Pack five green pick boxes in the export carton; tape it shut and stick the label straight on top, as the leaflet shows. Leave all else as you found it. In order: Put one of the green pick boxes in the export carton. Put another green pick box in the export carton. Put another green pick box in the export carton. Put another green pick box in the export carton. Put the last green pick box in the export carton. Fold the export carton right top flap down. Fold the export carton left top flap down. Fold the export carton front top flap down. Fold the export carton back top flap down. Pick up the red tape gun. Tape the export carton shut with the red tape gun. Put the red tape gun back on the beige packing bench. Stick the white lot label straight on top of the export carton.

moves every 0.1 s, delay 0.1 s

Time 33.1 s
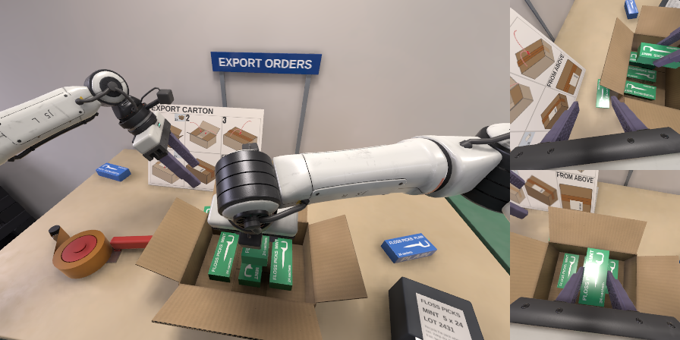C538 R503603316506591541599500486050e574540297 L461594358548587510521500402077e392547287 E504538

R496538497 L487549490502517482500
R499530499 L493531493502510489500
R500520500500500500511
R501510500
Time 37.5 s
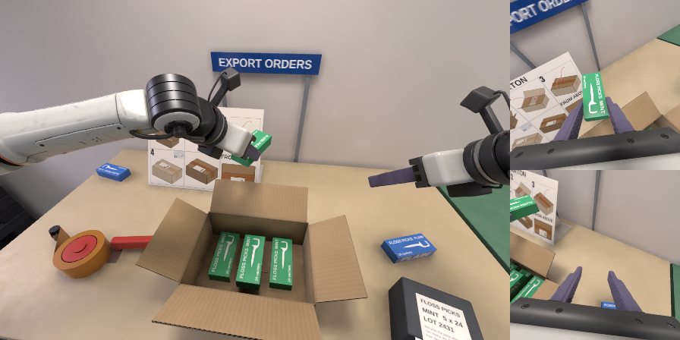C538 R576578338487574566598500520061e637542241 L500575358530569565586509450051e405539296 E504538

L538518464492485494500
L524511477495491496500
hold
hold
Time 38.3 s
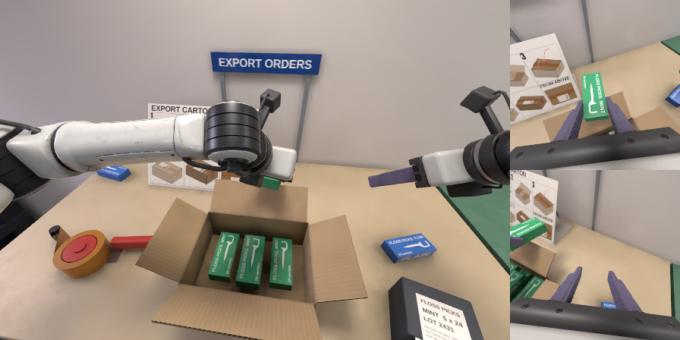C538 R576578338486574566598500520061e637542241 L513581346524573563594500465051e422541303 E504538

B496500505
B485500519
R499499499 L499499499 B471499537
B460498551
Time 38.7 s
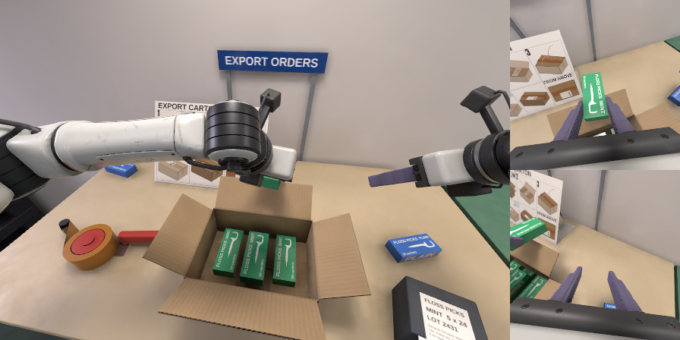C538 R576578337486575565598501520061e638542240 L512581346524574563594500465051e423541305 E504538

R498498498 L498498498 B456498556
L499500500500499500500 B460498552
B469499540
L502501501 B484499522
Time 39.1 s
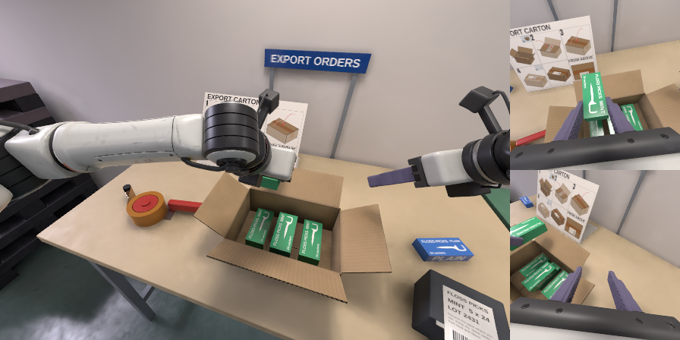C538 R576577338487574566598500520061e638542242 L512581346524573564594499465051e423541306 E504538

R502501501
L502502502
hold
hold
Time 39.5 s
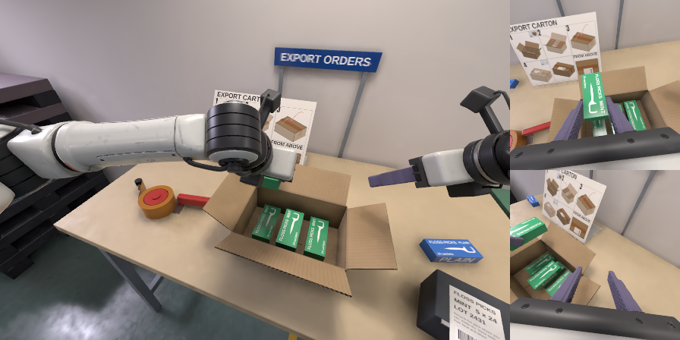C538 R576578337486574565598500520061e637542241 L512581346524574563594500465051e422541302 E504538

hold
hold
L500503500499500500500
L498516496495500502500
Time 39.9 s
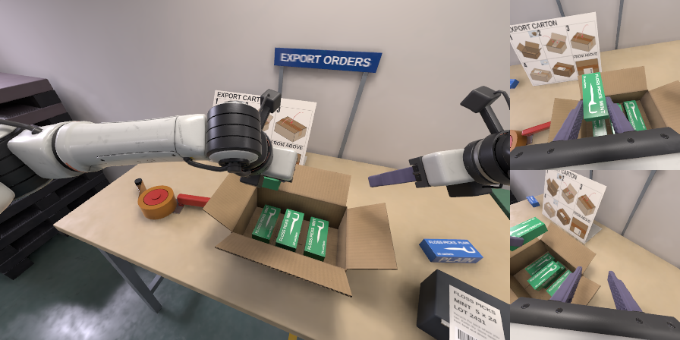C538 R576578338486574566598500520061e637542241 L512581346524574563594500465051e422541303 E504538

L496531492491500504500
L495540491493500503500
L495543491
L495543491
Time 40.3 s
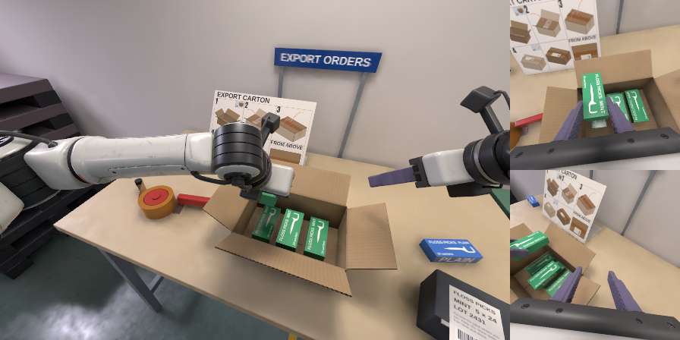C538 R576578337486574566598500520061e637542241 L511595343521580556594500466051e422545303 E504538

L496542493
L498539496
L499535498e499516497
L500526500e500510498
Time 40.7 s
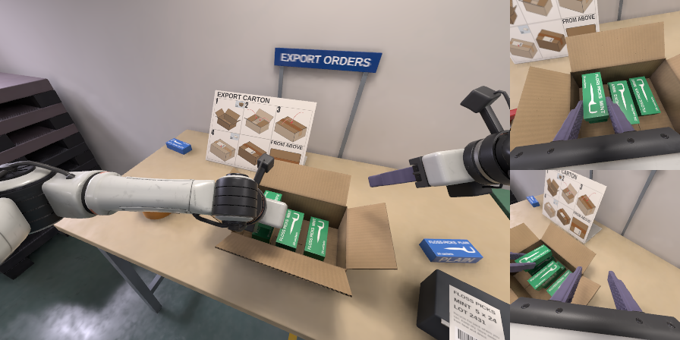C538 R576578338486574566598500520061e637542241 L509613340521580556594500466051e420556301 E504538

L500516500500500500510
L500508500
hold
hold
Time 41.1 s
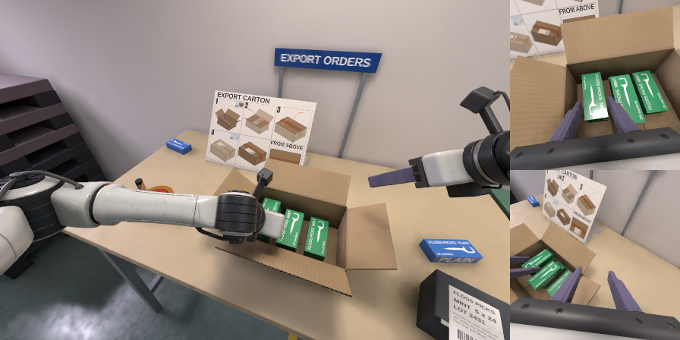C538 R576578338486574566598500520061e637542241 L509619340521580557594500466061e421559301 E504538

hold
hold
hold
R517500479499489492460 L500478500
R532502459499477485460 L500455500500500500540
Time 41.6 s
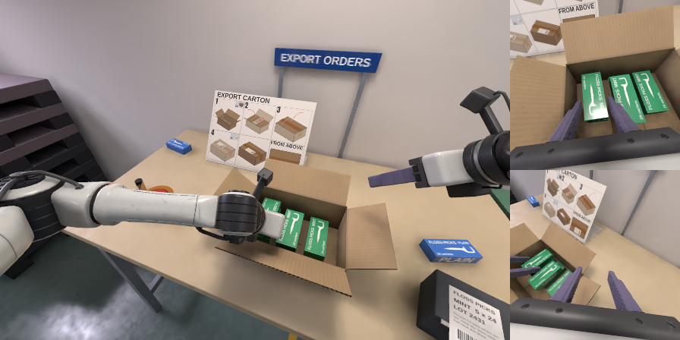C538 R577578336486575565598499522061e638542241 L509619340520580556594500466061e421559300 E504538

R531508455499473488460 L499445498500500500540
R520518462497473495500 L494448499499500501540e495470502
R504532474495474505500 L479452502496500504540
R492538485494476513460 L464457501492500506540
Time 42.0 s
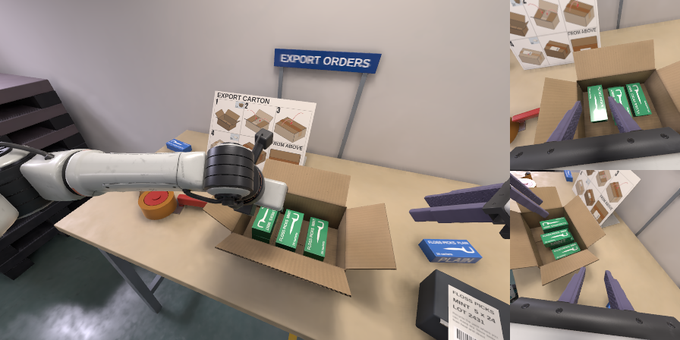C538 R588584319472579555581488558034e640542217 L507596340520581555594501465075e419549302 E504538

R493525493496485510477 L453473495489500504540
R498508498499495504500 L451488491488500502527
L467497492491500501500
L488500497
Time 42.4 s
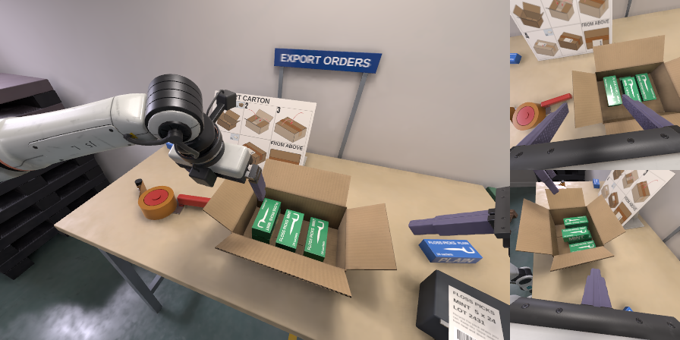C538 R586593316454576545570500572000e640542214 L488585338516589543594500465128e407541297 E504538

hold
L501501500500499501500
hold
L500500500
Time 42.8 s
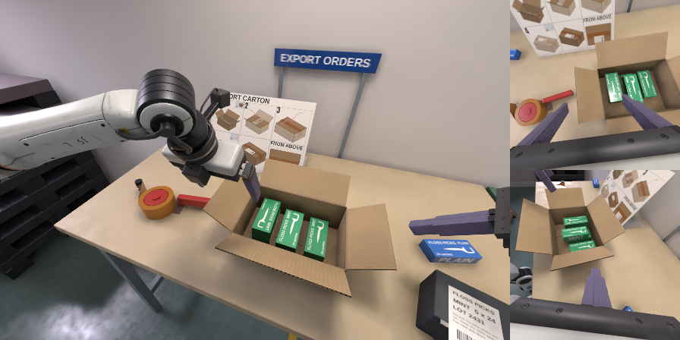C538 R586593316454576545570500572000e640542214 L487586337515590541594500465128e405541296 E504538

hold
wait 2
R493511506 L499515501
R486522513 L499530501
R484527516 L499536502
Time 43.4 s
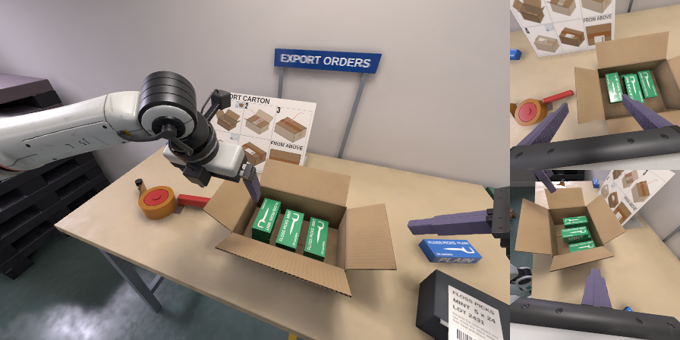C538 R585594317454576545570500572000e640542216 L487588337515590541594500466128e404542296 E504538

R484522515 L502531501
R481501512 L512512496
R478481510 L522493491
R474475510 L527487489e523490512
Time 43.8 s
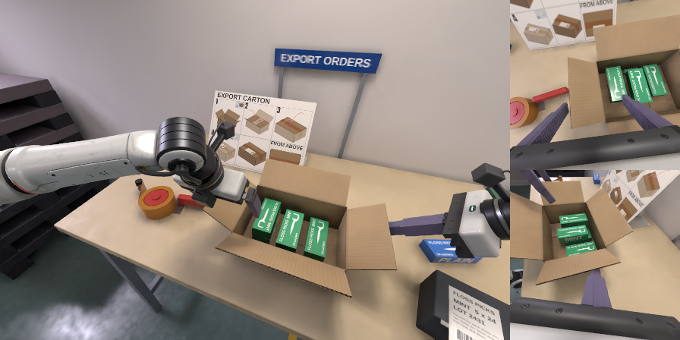C538 R577602323454577545570500572000e640544225 L489600337515590541594500466128e406548296 E504538

R470480511 L530490488
R467489512 L530493488
R466495513e493499532 L529494489
R465504513e491498533 L527495490
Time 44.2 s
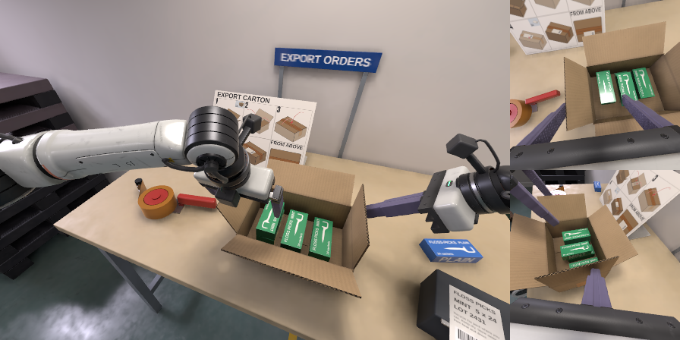C538 R565593328454577545570500572000e639545237 L501594333514590542594501466128e417543301 E504538

R466510513e490502531 L524495491
R472517510 L521499492
R479521507 L520503493
R486521504 L518509493
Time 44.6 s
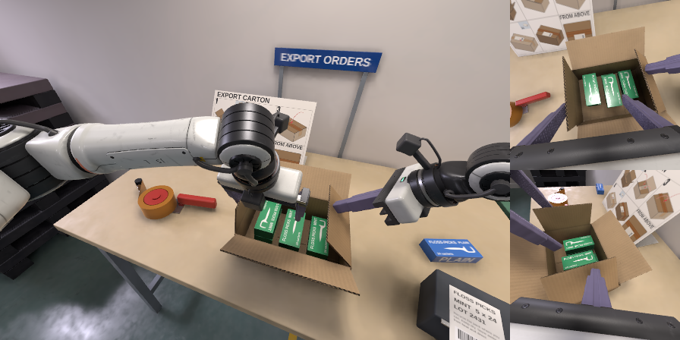C538 R551597333454577545570500572000e635546250 L511592329515590541594501466128e427542304 E504538

R490518503 L517514493
R493515502 L516518494
R496512501 L514520495
R498508500499500500500 L509521497
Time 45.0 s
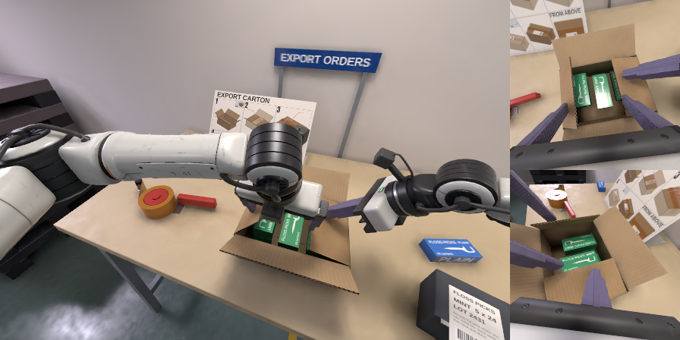C538 R546604335454576545570500572000e632548254 L519597326514590542594501466128e434544305 E504538

R499505500 L506522498
L503522499
R500503500 L502521499
L501514499
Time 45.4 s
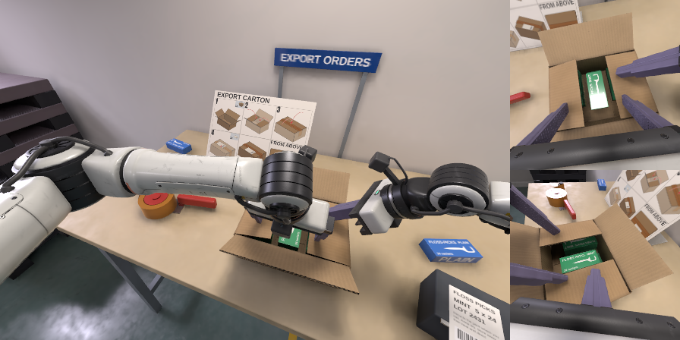C538 R545606335454577545570500572000e632549255 L522606325515590542594501465128e438549305 E504538

hold
hold
hold
hold
hold
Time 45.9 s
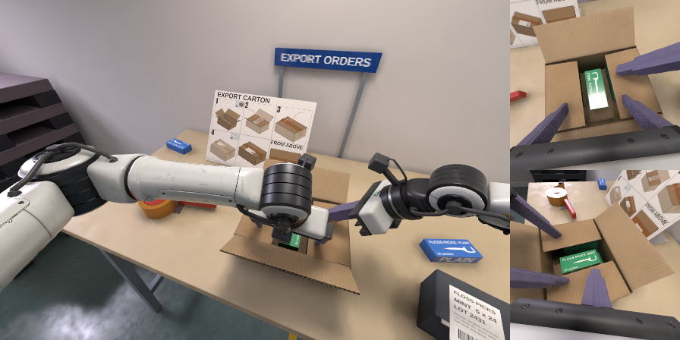C538 R545607335454577545570500572000e632549255 L523608325515590542594501465128e438550305 E504538

R502500501
hold
hold
hold
R508485506502499502500
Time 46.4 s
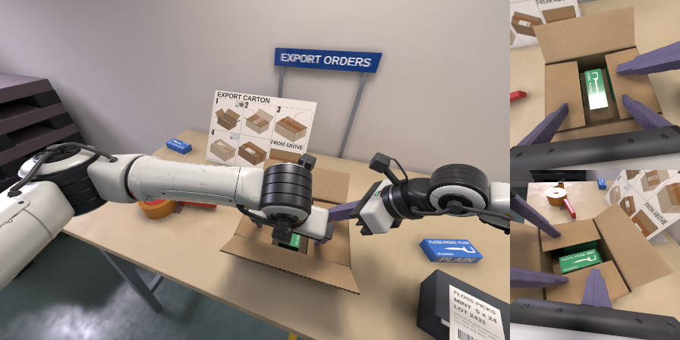C538 R546606335454577545570500572000e632549255 L523608325515590542594501465128e438550305 E504538

R517473514503498504500
R531480524505496506500
R541493533507494508500
R548499538508494510500
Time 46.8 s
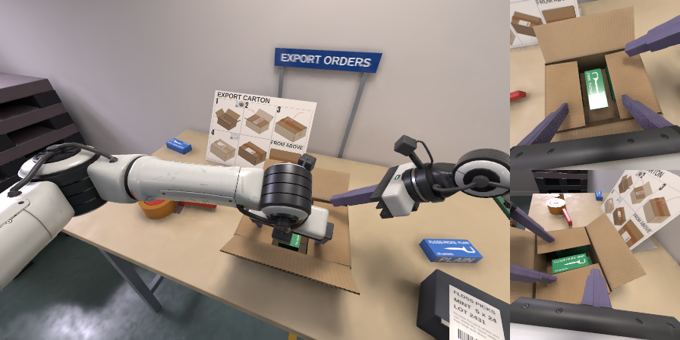C538 R556599343447571547566501575000e634548251 L523608325515590542594500466128e438550305 E504538

R548500538509494510500
R541502536509495509500
R530505535508496508500
R505513531505497505500
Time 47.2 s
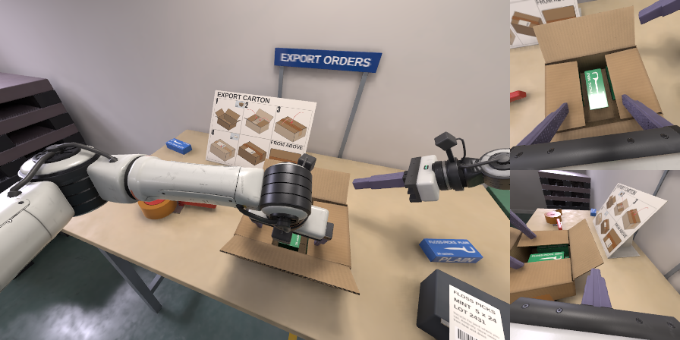C538 R576599361432554549559501581000e631556254 L523608325515590542594500466128e438550305 E504538

R481522527
R468526526
R468522522
R479500509
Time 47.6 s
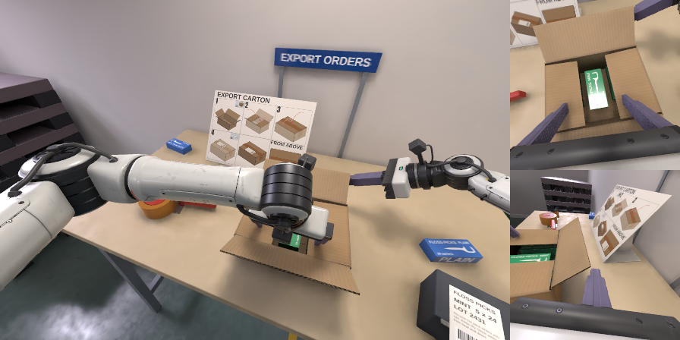C538 R566608371430552549558501582000e625562263 L523608325515590542594500466128e438550305 E504538

R490476494
R495466485
R493468480e515480485
R491472476500499500500
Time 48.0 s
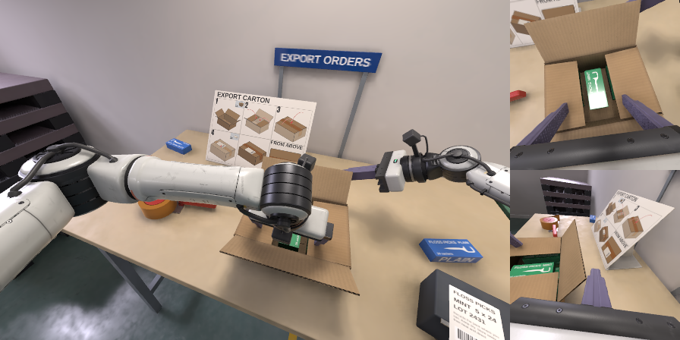C538 R562599368431553550559500581000e626559263 L522609325515590542594500466128e438550305 E504538

R490477472499498499500
R488485467499497499500
R487491465499497500500
R487500464499497500500
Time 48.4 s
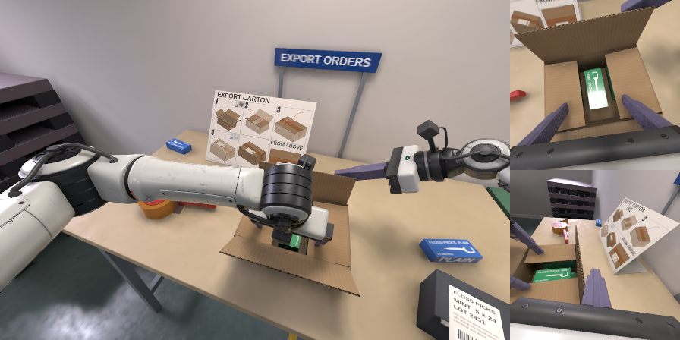C538 R557590355431554548556500583000e632552255 L523609324515590541594500466128e438550305 E504538

R487508464499496499500
R487516467499496499500
R489523472499496499500
R491529478499496500500
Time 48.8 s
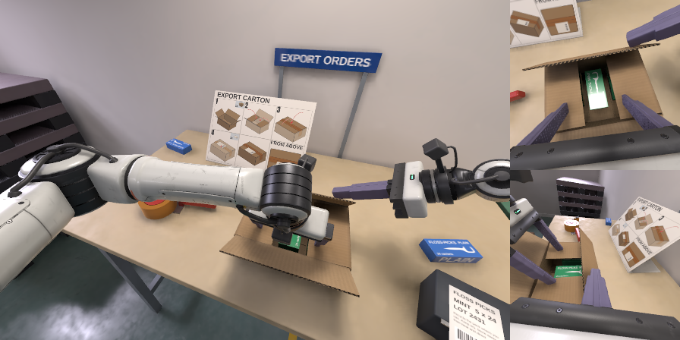C538 R552596340429555544552499585000e636552245 L523609324515590541594500465128e438550305 E504538

R492532484498497500500
R495527491
R496520495499498500500
R500513499
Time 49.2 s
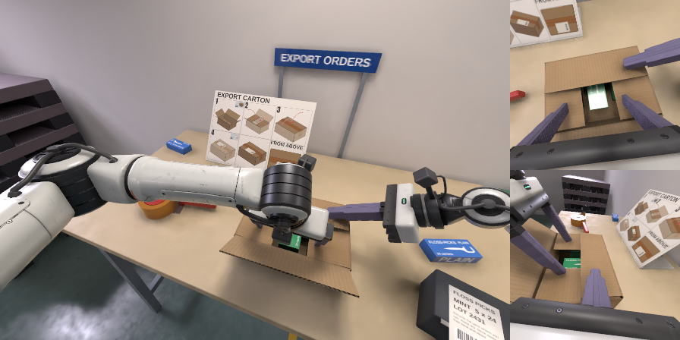C538 R549605335428555542550500586000e636554244 L523609324515590541594500465128e438551305 E504538

hold
hold
L498479499498502499460
L497455494496506498460
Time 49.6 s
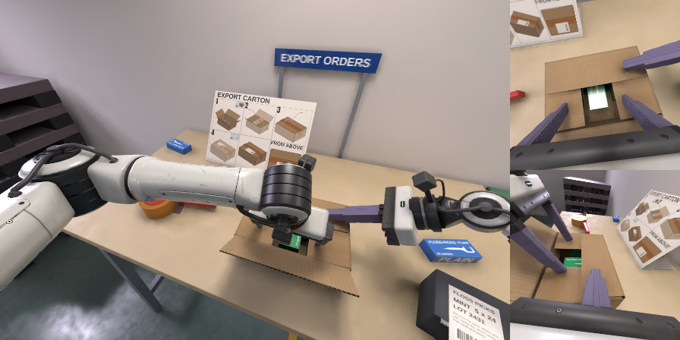C538 R549605335427554542550499587000e636555244 L523608324516590541594500465128e438551305 E504538

R502509500498500498500 L493445484492514496460
L489446474487522494500
L485447471487527491460
L482450472489528488460
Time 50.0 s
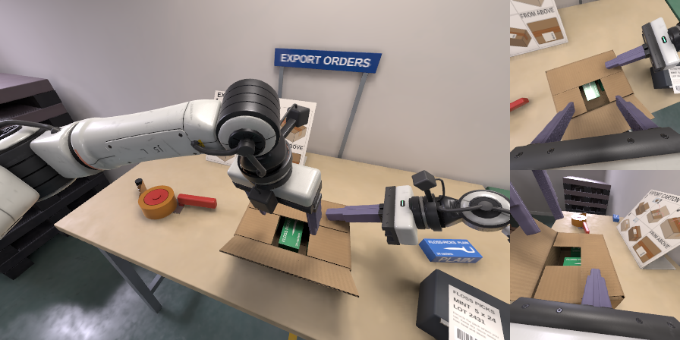C538 R549605336427554542550499587000e636555244 L519584316531592523581487443089e428543305 E504538

L478454475493528486460
L473458478496528484460
L467465482501527482460
L460474486505524480479
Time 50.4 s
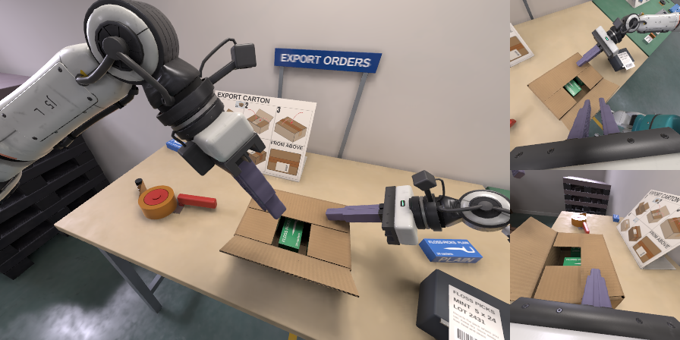C538 R549605336427554542550500587000e636555244 L509564305555584498546467418010e410545298 E504538

L452490490510520481500
L448508493515517483500
L451526493517513488500
L457540493517509493500
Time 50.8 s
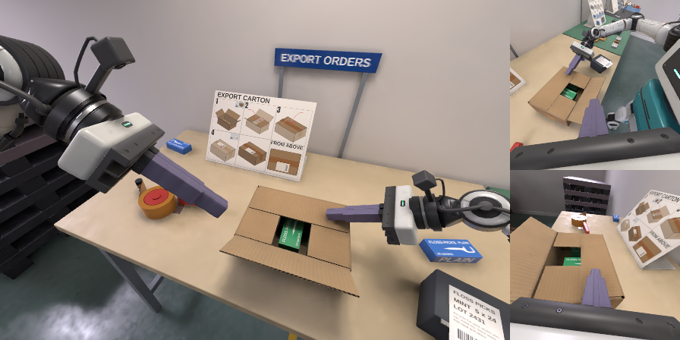C538 R549605336427554542550500587000e636555244 L488562300574567494513477404000e385557279 E504538

L468549492516507497500
L480552492514505500500
L502547496509503501500
L523539499
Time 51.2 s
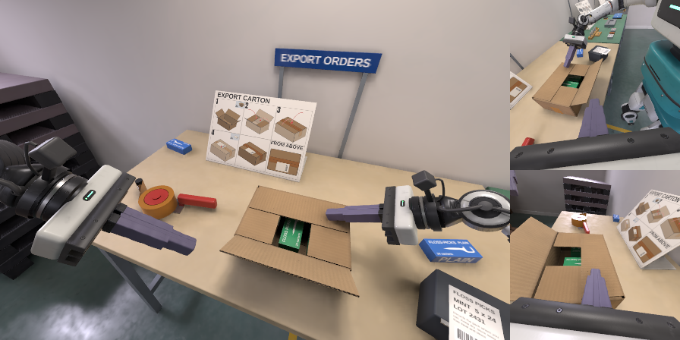C538 R549605336427554542550500587000e636555244 L476583297577564502503499400000e369556250 E504538

L535534502
L537532502
L537531502
L536527503e524527524
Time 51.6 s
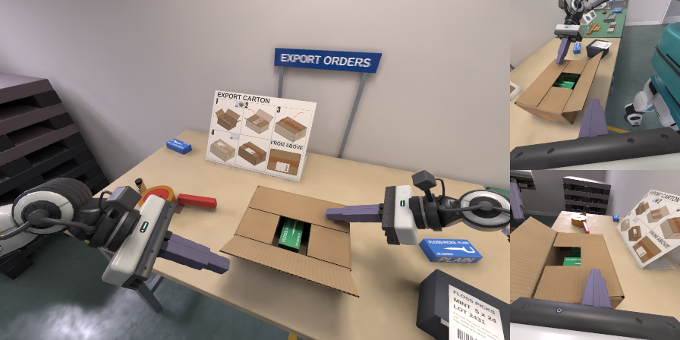C538 R549605336427554542550499587000e636555244 L491598297577564502502500400000e375568257 E504538

L525506509
L512483517
L507474523
L508477526500500500500
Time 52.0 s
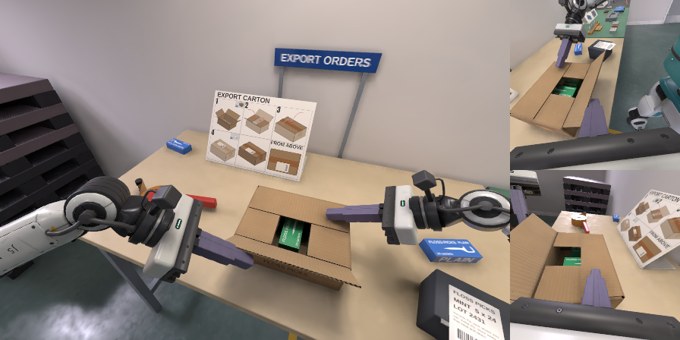C538 R549605336427554542550499587000e636555244 L500598302576565502502500400000e384576267 E504538

L510482529
L511487532
L512494533
L512501534
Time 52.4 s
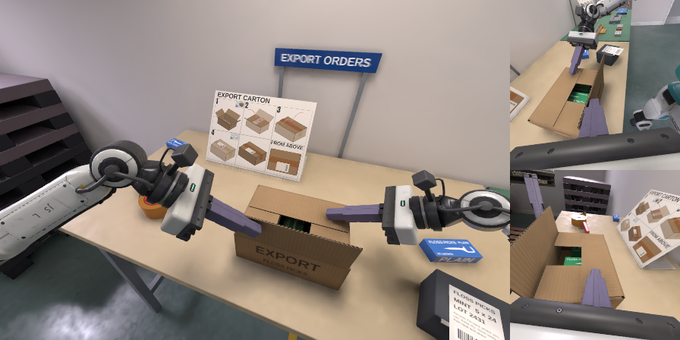C538 R549605336427554542550499587000e636555244 L505591314576565501502500400000e392575277 E504538

L511510532
L510517530
L508525525
L506530520
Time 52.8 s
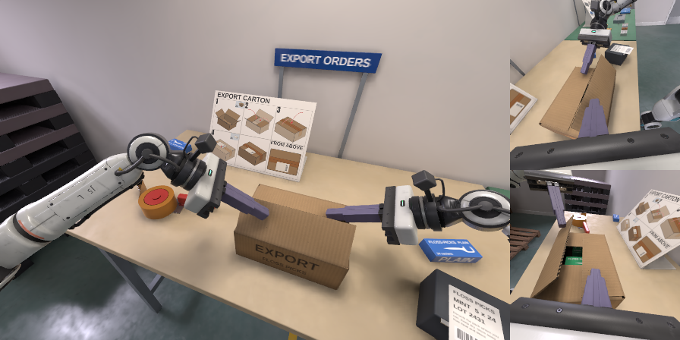C538 R549605336427554542550499587000e636555244 L509597328577564501502500400000e401577284 E504538

L504531513
L502526508
L500517504
hold
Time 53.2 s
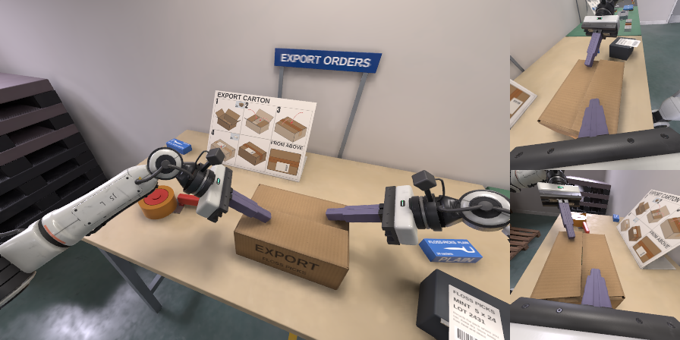C538 R549605336427554542550499587000e636555244 L511605332577564502502500400000e403580284 E504538

hold
hold
L500505499
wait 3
L498486495
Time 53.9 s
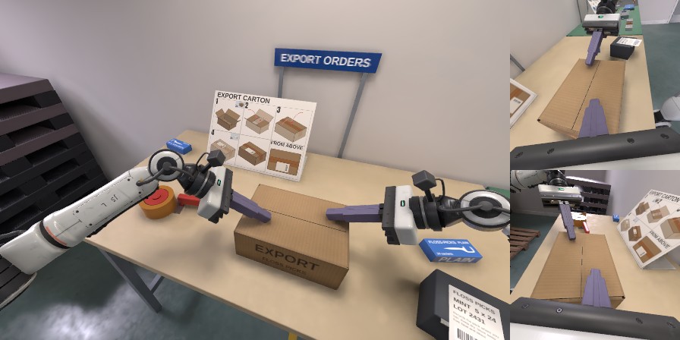C538 R549605336427554542550499587000e636555244 L511605332577564502503500400000e404581284 E504538

L497467493499499501540
L497456497499496503540
L498455505497491507540
L501456522495485512540
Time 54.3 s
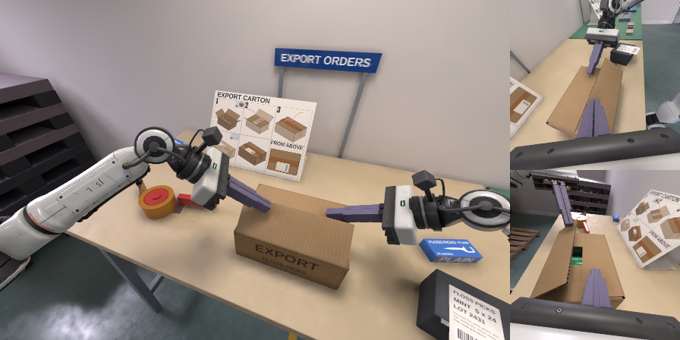C538 R549605336427554542550499587000e636555244 L510588331573568506510499400023e403572288 E504538

L505457537494479515537
L505460542493476516500
L502464540493475515500
L497470536494473511500
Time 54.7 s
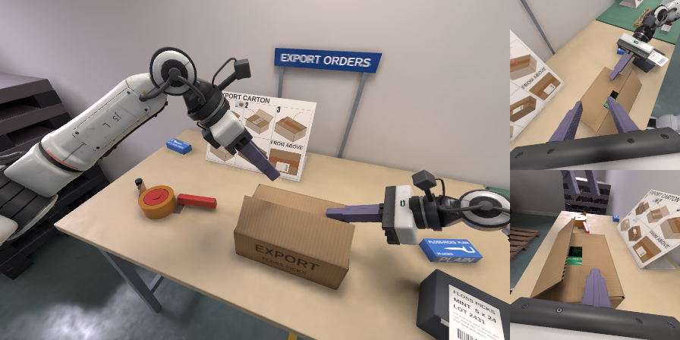C538 R549605336427554542550499587000e636555244 L511572346555582518538494408060e415556299 E504538

L492478531495472508500
L487488526496471504500
L484495522497470501500
L480502518498469498500
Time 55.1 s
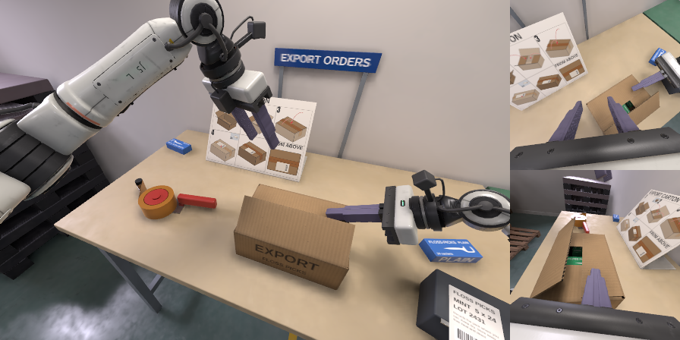C538 R549605336427554542550499587000e636555244 L507564358536588530574493433060e426541304 E504538

R502506500 L478506515499468496500
R503490503 L476509514499467496500
R503471508499500499540e500488505 L476509513499468496500
R500457514501501499540 L476508512499468496500
